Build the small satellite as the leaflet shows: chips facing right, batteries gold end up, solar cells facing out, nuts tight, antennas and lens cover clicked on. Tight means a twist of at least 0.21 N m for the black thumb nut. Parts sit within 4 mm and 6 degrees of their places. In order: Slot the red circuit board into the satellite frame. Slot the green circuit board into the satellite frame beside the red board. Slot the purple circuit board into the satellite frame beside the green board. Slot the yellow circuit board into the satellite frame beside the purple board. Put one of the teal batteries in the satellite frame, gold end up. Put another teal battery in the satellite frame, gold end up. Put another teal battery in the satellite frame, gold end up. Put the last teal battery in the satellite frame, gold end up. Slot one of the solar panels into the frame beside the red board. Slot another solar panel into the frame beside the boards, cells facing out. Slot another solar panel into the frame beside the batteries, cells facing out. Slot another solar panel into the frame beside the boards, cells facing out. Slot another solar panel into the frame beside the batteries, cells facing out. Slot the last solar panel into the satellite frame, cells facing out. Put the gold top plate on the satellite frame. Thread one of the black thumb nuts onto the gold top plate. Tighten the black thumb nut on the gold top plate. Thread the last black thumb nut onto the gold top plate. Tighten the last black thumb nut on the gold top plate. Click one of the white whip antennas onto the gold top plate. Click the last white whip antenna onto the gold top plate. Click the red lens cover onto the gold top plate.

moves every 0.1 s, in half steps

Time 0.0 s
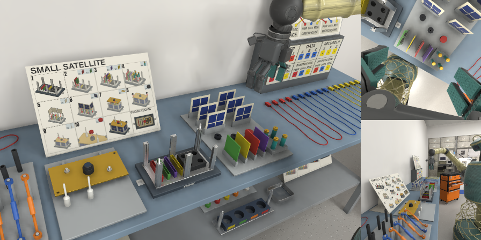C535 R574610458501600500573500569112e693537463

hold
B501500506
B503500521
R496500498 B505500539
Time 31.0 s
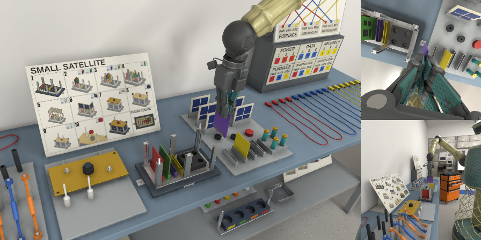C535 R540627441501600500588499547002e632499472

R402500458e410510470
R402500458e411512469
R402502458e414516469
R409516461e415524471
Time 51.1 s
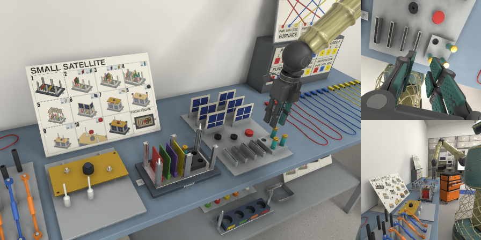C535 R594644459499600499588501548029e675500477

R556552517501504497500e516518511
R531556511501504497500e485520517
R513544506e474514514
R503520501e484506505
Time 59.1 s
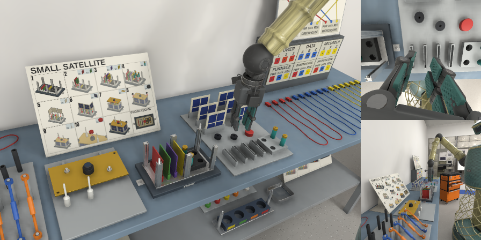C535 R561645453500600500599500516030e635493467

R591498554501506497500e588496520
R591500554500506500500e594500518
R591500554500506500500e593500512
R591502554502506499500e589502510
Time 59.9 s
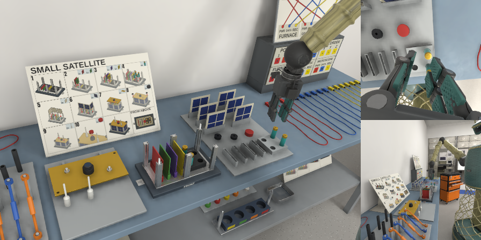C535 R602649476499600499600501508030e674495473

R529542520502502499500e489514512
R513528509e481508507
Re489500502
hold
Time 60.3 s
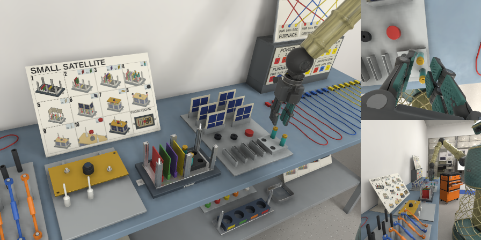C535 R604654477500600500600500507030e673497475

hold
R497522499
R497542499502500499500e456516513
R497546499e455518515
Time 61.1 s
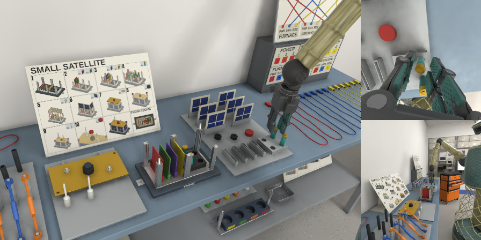C535 R604664477500600500600500507030e663501479

R499500498500502500470
hold
hold
hold
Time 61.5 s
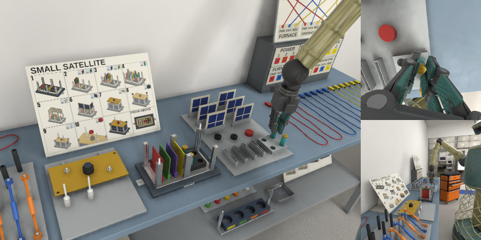C535 R604664477500600500600500506014e662501479

R500496500
R500480500
R499460498
R501448497e546478483
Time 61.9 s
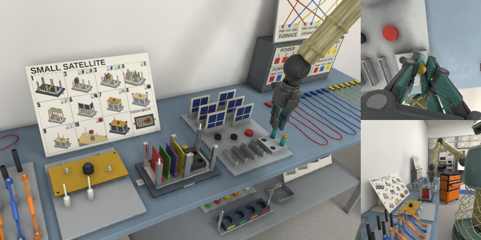C535 R604658477500600500600500506013e666499477

R498440497e554478480
R487426494e551474472
R472420489e537472469
R447438477500502500500e492478479
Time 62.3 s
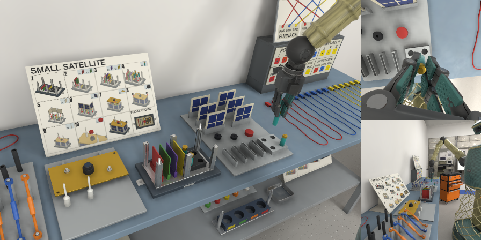C535 R600643475500600501600500506013e676493471

R423466464500504500500e446484489
R409488461499504498500e416490494
R408498459498504501500e410496496
R409500458499506503500e410500496
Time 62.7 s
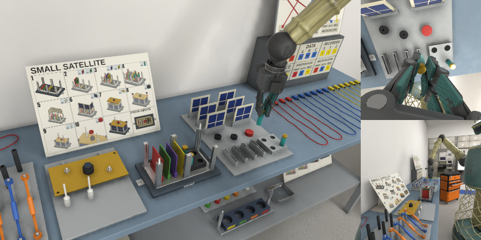C535 R580640467501600501600499503013e660490469

R408498456e412502492
R407500457498504501500e412504487
R407500457498506501500e413506486
R408500459e417508484
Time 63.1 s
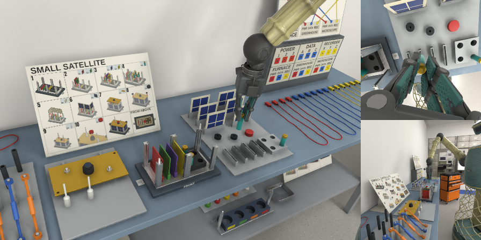C535 R560640458501600500600499499013e639490466

R408500459499504503500e419510480
R407500457499506503500e421512479
R407502457e423514480
R409506458499504503500e422516478
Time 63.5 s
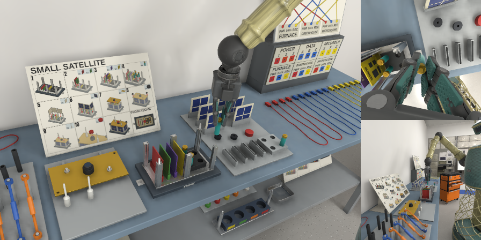C535 R540640449501600500600499496013e621492461

R413512460498506501500e422520478
R427534468e423530483
R446556478501502502500e426538488
R471560488e444534493
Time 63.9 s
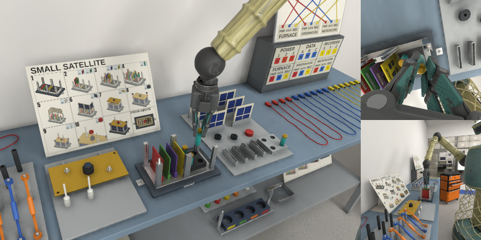C535 R525649443501600500600499493013e604499457

R491550496e465526496
R500528500e483514499
Re496504500
R499498498
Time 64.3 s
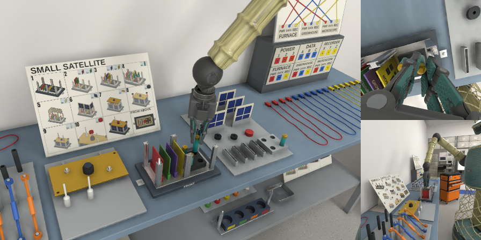C535 R525654443500600500600500493013e599502457

hold
R500500500
R500510500497500499500
R499518498
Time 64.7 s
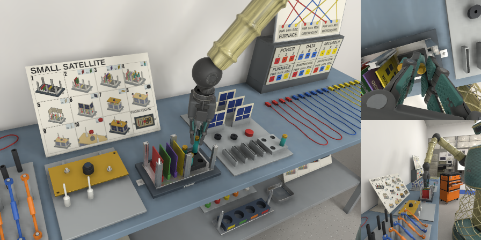C535 R525655442500600499600500493013e599503457

R499522498
R499522498
R501522497
R502522499
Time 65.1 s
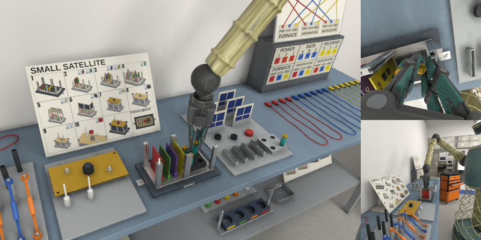C535 R525660442500600500600500493013e595506457

R502516499
hold
hold
R500502500500500500510
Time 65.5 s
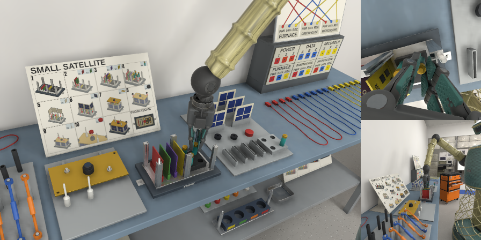C535 R525661442500600500600500493013e594506456

R500502500499500498505
hold
hold
R500484500
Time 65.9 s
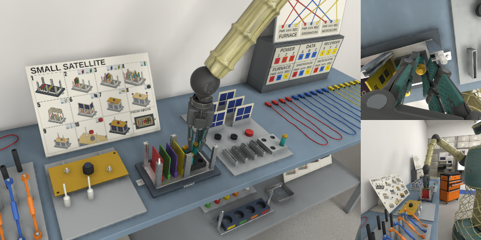C535 R525661442501600499600499493018e594507457

R500460500
R502438499e540468503
R506424498e553462505
R525428506500494500500e563462510
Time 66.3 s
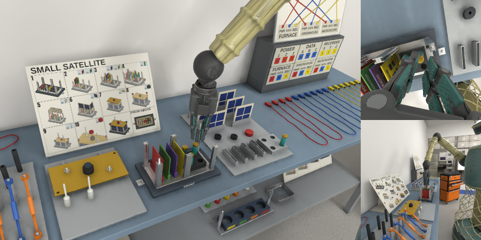C535 R526647443500600499600500494018e602500457

R556440517500484500500e581464520
R582460524500476500500e592472529
R595482527500474500500e591482535
R599496529500472500511e588490534
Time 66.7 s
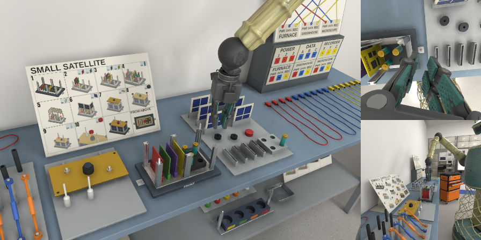C535 R544640448500600499599500511019e621494463

R599502529502470499500e590496533
R600502527502472499500e593500531
R601500528501472497500e596502529
R602498530501472497500e602504526
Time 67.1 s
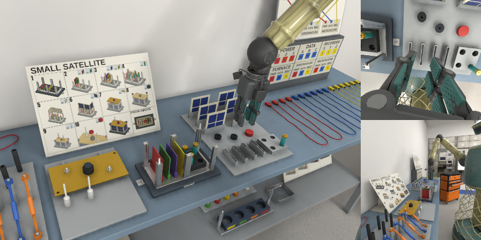C535 R566640454500600500594500533029e643493470

R599500529502472499500e605506523
R598500528502472499500
R599500529501472497500
R599504529501472497500e613520511
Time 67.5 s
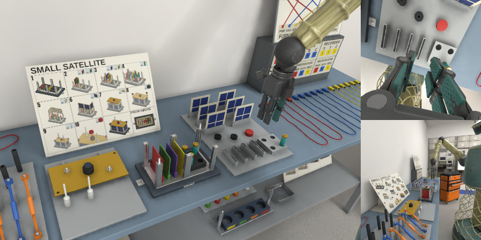C535 R588640460500600500585501552029e668495474

R596510529502472499500e612524509
R590524526502474499500e590524507
R579540523501478497500e560524509
R557552516501484497500e525524513
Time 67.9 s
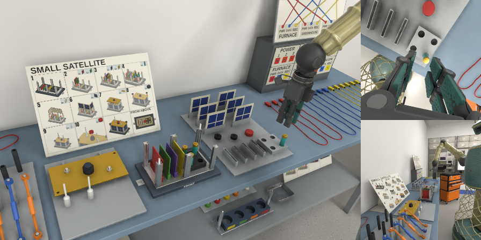C535 R605645465499600499575501566029e689502476

R533556510502492499500e493522519
R515544505502496499500e480518517
R504520502e484506508
R500502500e493500500
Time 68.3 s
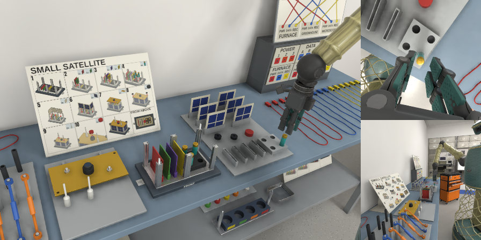C535 R610654466499600500572501569029e688506479

Re497498499
hold
R500512500
R499532498e475518516
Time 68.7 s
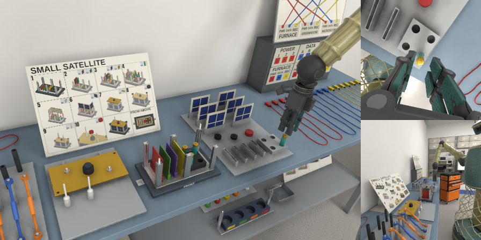C535 R610656466500600500572500569029e687506480

R499542498e469524522
R499542498502500499500e469524522
R499528498e479520516
R499512498500500500500
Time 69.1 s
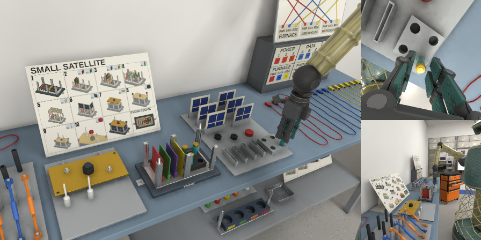C535 R610664466500600500572499569029e680511484

hold
hold
R500498500500500500470
hold
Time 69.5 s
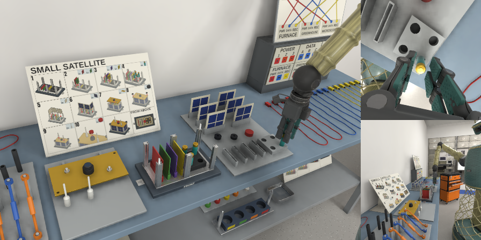C535 R610664466500600500572500569021e681511484

hold
hold
R499500498
hold
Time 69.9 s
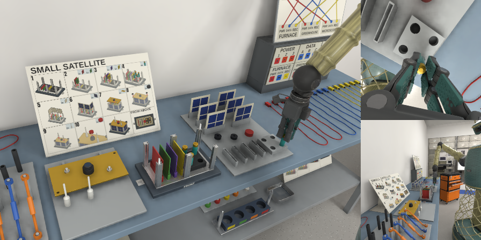C535 R610664466500600500572500569014e681511484

R499488498
R499470498
R500450500e529470475
R501438497e539468468
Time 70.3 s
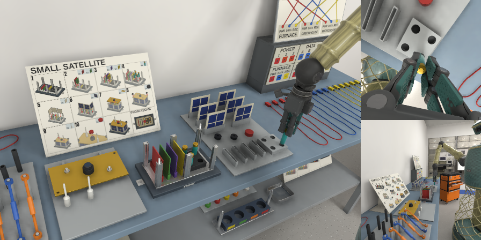C535 R610656466500600500572500569013e684507481

R499426498e546464461
R496410498e557460455
R482408490499494498500e544466460
R457418480501486497500e507476477
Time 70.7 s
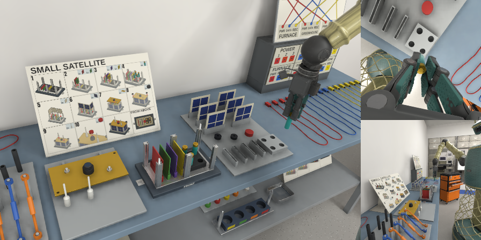C535 R607637465500600500570500572013e695499472

R430446471502480499500
R411476464500474500500
R403494460498472501500e402500522
R400500459498470501500e400506521
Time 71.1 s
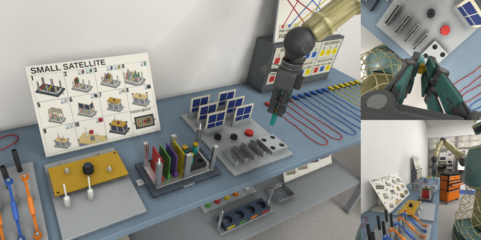C535 R588632457501600501555499584013e680495473

R402502458498470501500e397504513
R402502458498470501500e398506508
R399500457499470503500e401506504
R399500457499470503500e403510500
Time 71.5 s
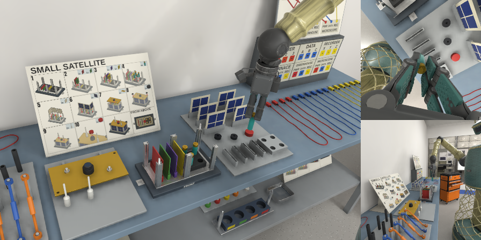C535 R566632448501600501534499594013e656496474

R402502458498470501500
R402502458498470501500
R400502459498470504500e411520495
R399502457499470503500e412524496
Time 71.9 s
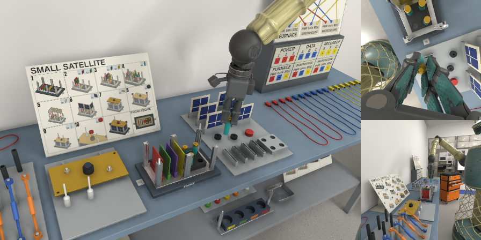C535 R548632441501600501515499599013e635498472

R409516461498474501500
R422542467498478501500
R443564474499482503500
R473578487e436542500
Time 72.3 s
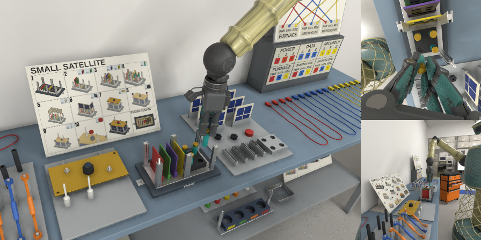C535 R530642434501600500497500600013e615505470

R490576495e454540506
R499564498
R502540499
R501516497500498500500
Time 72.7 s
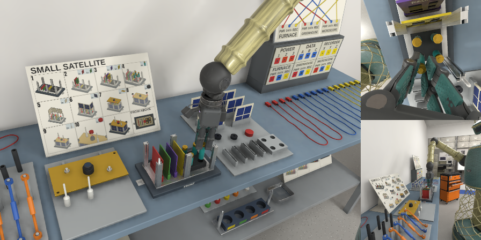C535 R530654434500600500497500600013e607511470

hold
R500500500
hold
R500504500
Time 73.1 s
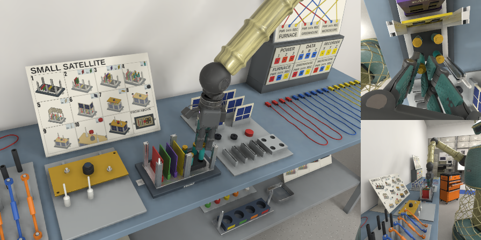C535 R530654434500600500496500600013e607512470

R498514501502502499500
R498522501
R498522501503500501500
R500522500
